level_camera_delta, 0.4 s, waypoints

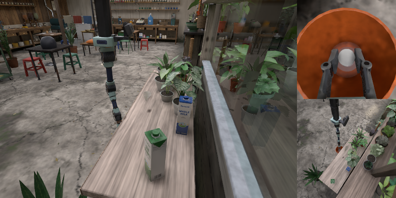R -272 1192 1347, 29 77 -57, -89 0 -46, 32. Base. Camera 1449, 0 48 88, 100 -1 0

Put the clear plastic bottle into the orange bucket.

R500501500500500500530 B500500500
